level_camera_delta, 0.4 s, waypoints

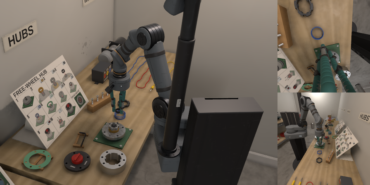R -43 916 1238, 0 100 0, 98 0 19, 30. Base. Camera 1013, 4 55 84, 100 -7 0

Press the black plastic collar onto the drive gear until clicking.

R486493414499500500490 B500500500
